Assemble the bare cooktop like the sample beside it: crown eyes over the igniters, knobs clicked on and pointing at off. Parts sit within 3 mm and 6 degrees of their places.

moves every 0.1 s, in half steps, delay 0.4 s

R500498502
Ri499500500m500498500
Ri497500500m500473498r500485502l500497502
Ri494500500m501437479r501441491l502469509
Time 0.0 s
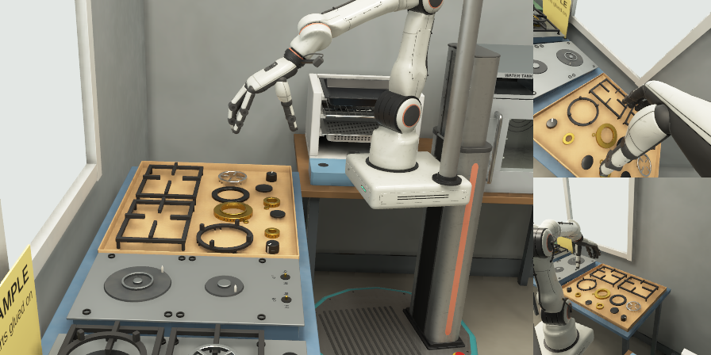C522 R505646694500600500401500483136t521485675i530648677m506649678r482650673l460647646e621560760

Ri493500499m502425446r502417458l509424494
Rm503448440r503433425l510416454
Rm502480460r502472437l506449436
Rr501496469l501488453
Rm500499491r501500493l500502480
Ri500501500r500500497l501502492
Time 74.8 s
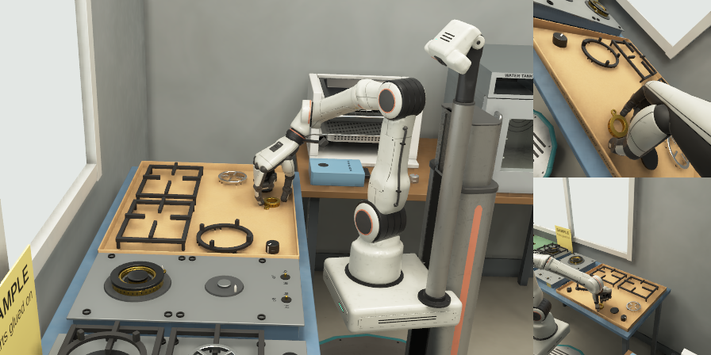C522 R514716728501600500409501459036t521526677i521606678m508561605r486557594l469556585e592615665

Rt500501500i500498500
Rt501507499i501493499m500501499r500500498l501500498
Rt501513497i501487497m501500496r500500496l501500496
Rt501517496i501483496m501500495r500500496
Ri501485497m500500495r500500496l501501496
Rt501517497m500500495r500500496l501501496
Rm500500496r500500496
Rm500500496r499501496l500501497
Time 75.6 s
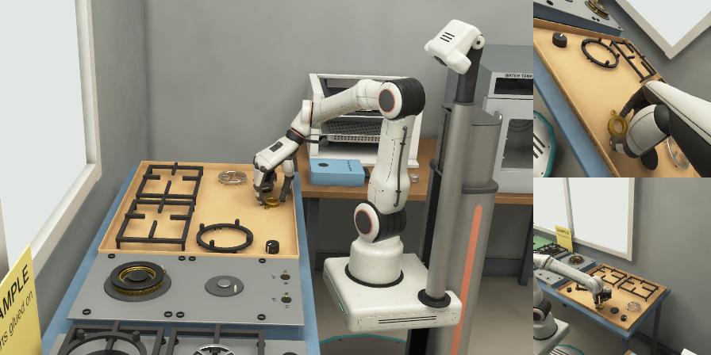C522 R514717728500600500409500459028t521532676i522602678m509562602r486557591l470556582e592615665

Rm500500496r499501496l500501497
Rm500500496r500501496l500501497
R500494498m500501496r500501496l500501497
R500472498
R491448491i502485497m500502498r499502498l500501498
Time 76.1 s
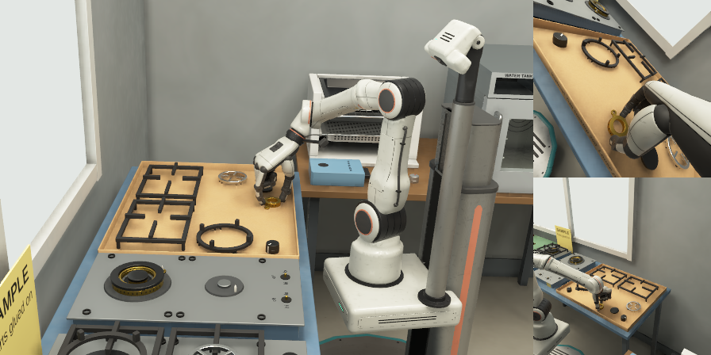C522 R514717728501600500409500459028t521532676i521601677m509562595r486557586l470557577e592615665

R480434477500496500500
R469438454500488500500
R459452429500482500500r500502499
R456468411500480500500
R457478403498478500500
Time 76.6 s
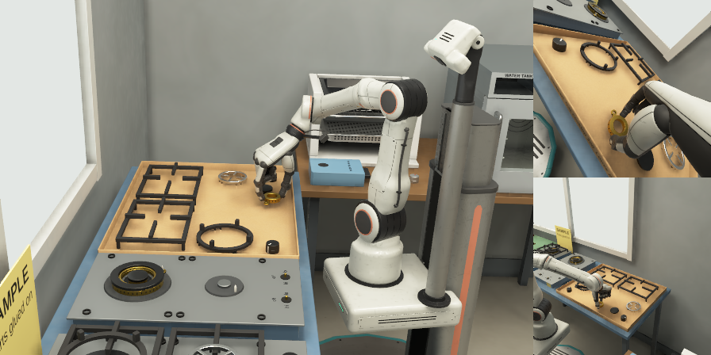C522 R513711727500600500409500459028t521533676i521602678m509563590r486559580l469559573e593615663

R461484398498476502500
R465488398498474502500
R467492398496474502500
R469494396496474502500
R471494396496474500500
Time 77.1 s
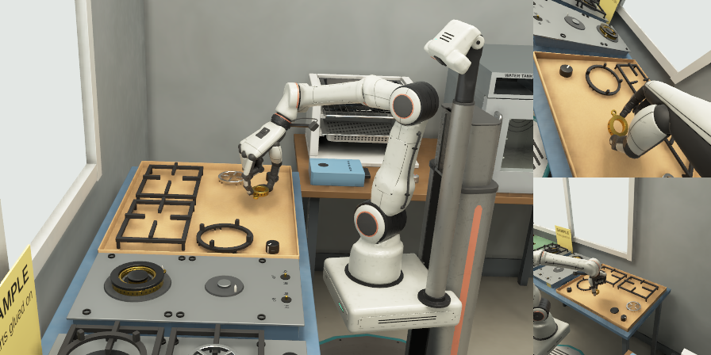C522 R503699707501600501417501444029t521533676i521602678m509564589r486561579l469559572e600616660

R471494394496474500500
R473496396496476502500
R475498393496474502500
R477496395496474502500
R477498395496474502500
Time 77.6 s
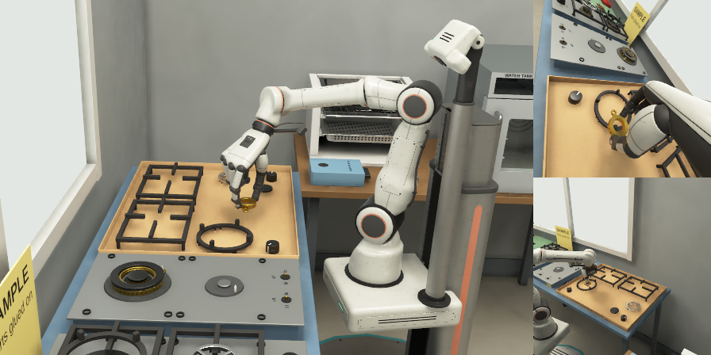C522 R494697679501600502433502425029t521533676i521602678m509564589r486561579l469559572e604616664

R479498393496474502500
R481498393496474500500
R483498395496474500500
R483500393496472502500
R485500393496472502500
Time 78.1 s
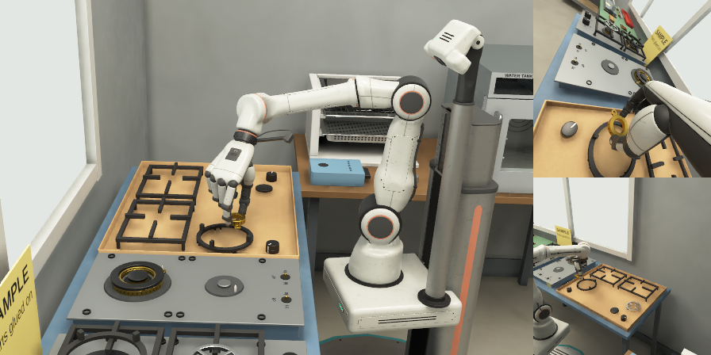C522 R487696650501600502454502411029t521533676i521602678m509564589r486561579l469559572e598615670

R489500393496472500500
R491502394496474500500
R493502394496474500500
R499502398496474502500
R505504403496474502500
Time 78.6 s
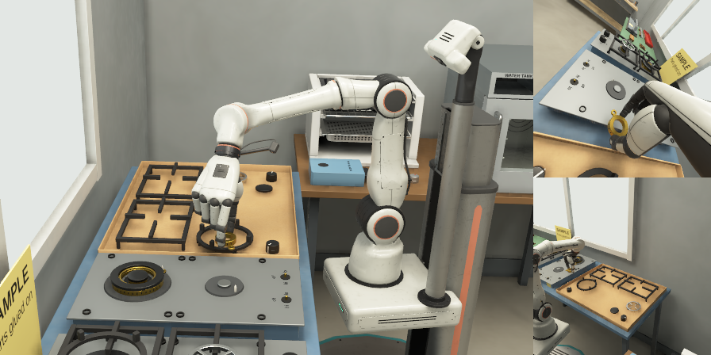C522 R482696620501600502478502402029t521533676i521602678m509564589r486561579l469559572e584615670

R513506421496478500500t499516497
R515512451496486500500
R514510477496494500500
R508504493
hold
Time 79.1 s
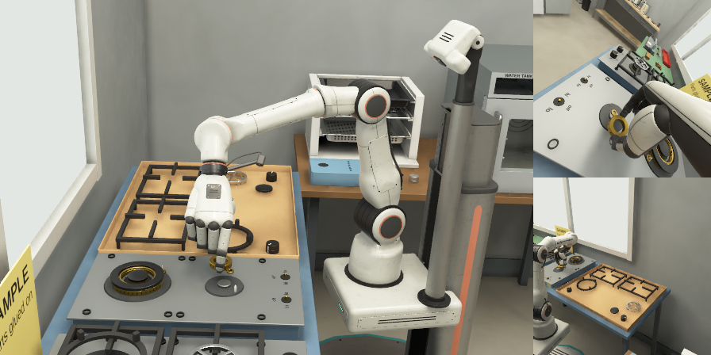C522 R481697589500600502506502400029t521533676i521602678m509564589r486561579l469559572e567618661

hold
R500498504498500500500t502516497
hold
hold
hold
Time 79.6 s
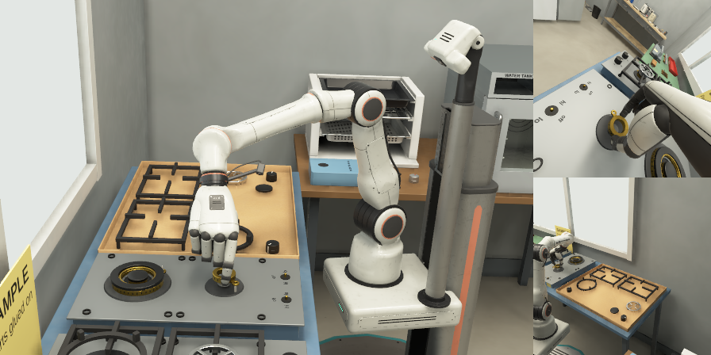C522 R483699584500600501510501401029t520533676i521602678m509564589r486561579l469559572e566618660

hold
R502496504
hold
hold
hold
R502500502500502500500
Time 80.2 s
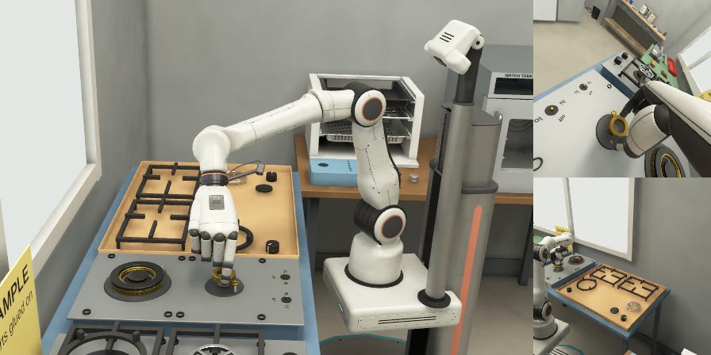C522 R483699584500600500510500401029t520533676i521602678m509564589r486561579l469559572e566618661

R502504504500506500500
R502506504500506500500
R502506504500504500500
R502506502
R502508502
R500508502
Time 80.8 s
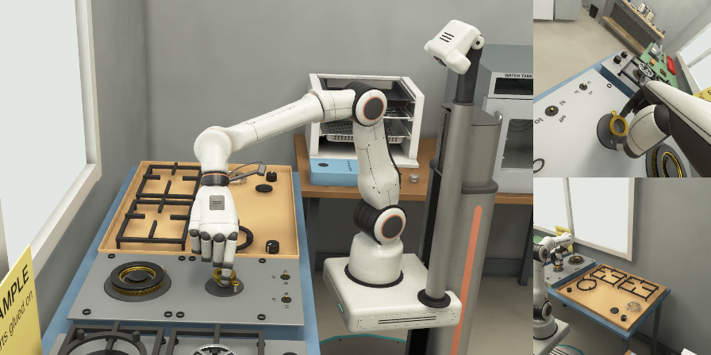C522 R483699585501600501508501400029t520533676i521602678m509564589r486561579l469559572e567618661

R500508502
R502508502
R502508502
R502506502
R500506502
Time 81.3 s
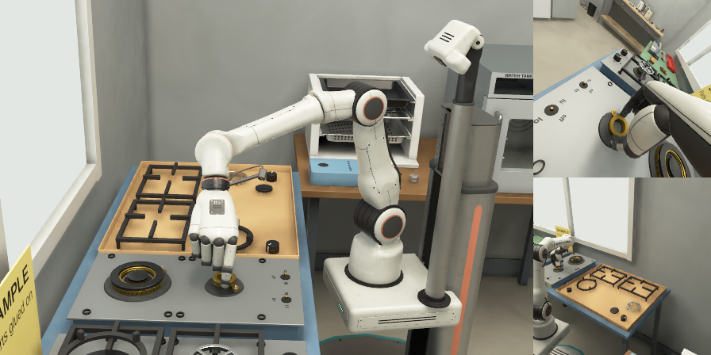C522 R483702585501600501507501400029t520533676i521602678m509564589r486561579l469559572e567618661

R500504502
hold
hold
R500498502
hold
hold
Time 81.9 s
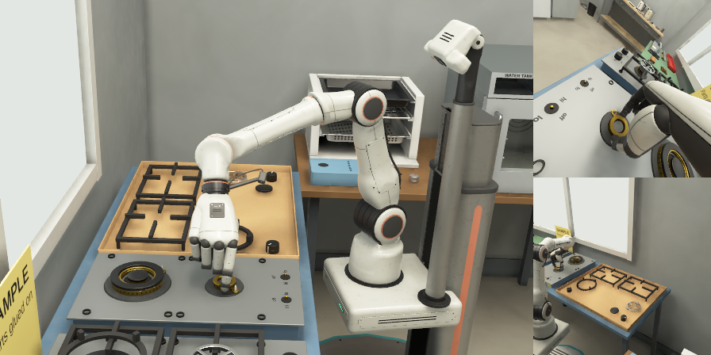C522 R484704585501600501507501400029t520533676i521602678m509564589r486561579l469559572e567618661

hold
Rt501510498i501491498
Rt500502500i500498500
Rt500499500i500501500
Rt500498500i500501500
Rt500498500i500502500
Rt500498500i500502500
Rt500494500i500505500m500499505r500498503l501498503
Rt501494500i500506500m500499508r500499505l500498505
Rt501496500i500506500m500500508r501496506l501496505
Ri501503500m500500508r500498508l501498506
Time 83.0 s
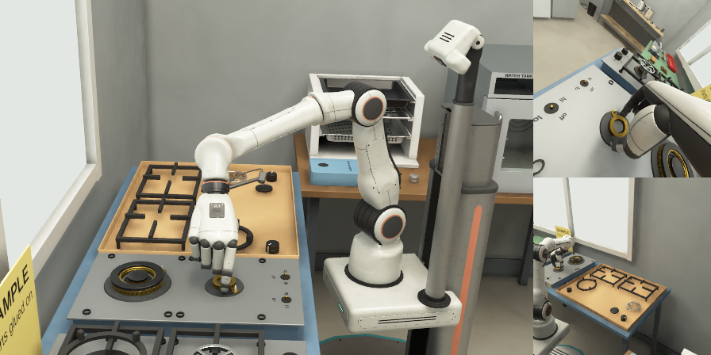C522 R483704585501600501507501400033t520530677i521604678m509564589r486561579l469559572e567618661

R502492502i500498500m500499507r499500505l501500505
R502478502m500499506r499501505l500500505
R503468512500502500500t500497500i499500500r500500503
R506470536500504500500i500502500l500500502
R510476563500508500500t500498500r500499502l501500501
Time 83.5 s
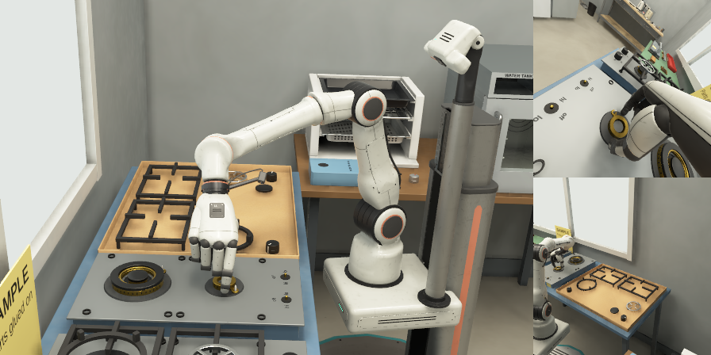C522 R483704585501600501507501400041t521525677i521611678m509563599r487557587l470555579e567618661

R512484587500510500500l501500501
R515490603500512500500
R515494609500514500500
R516494611502514500500
R516496613504514498500
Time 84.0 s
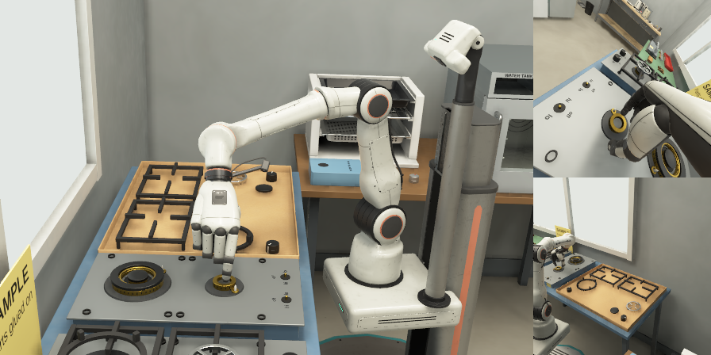C522 R485698592500600501503501400043t521522677i521611678m509562605r486558593l469555584e572616664

R516498613504514498500
R516498613502514498500
R516498611502514498500
R516500613504514498500
R516502611504514498500
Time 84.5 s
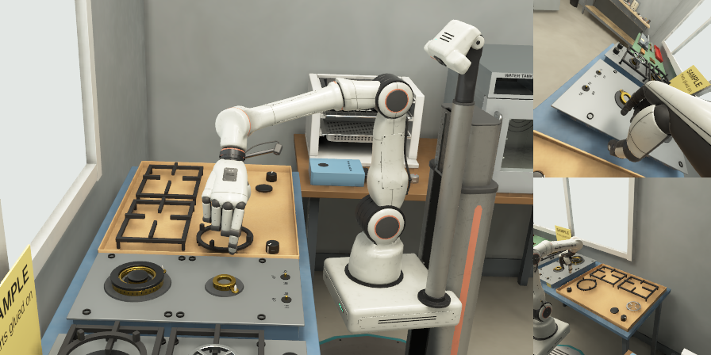C522 R489696621500600499490499400043t521522677i521611678m509562605r486557594l470555584e587614671

R516502611504514498500
R514500611504514498500
R514502611504514498500
R516502613504514498500
R516502613504514498500
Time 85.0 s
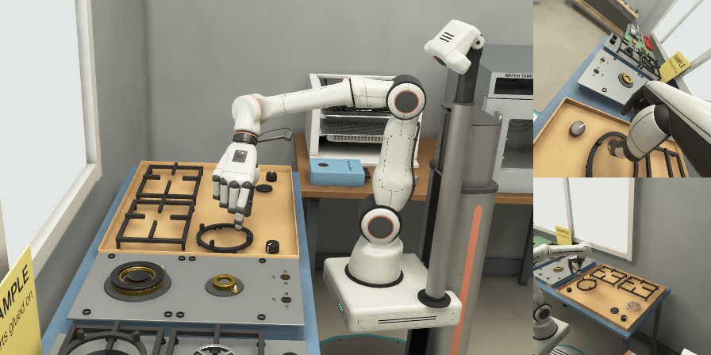C522 R493696654499600498475498403043t521522677i521611678m509562605r486557594l470555584e597615669

R516504613504514498500
R514504611504514498500
R514504611504512498500
R516506611504512498500
R516508611504514498500
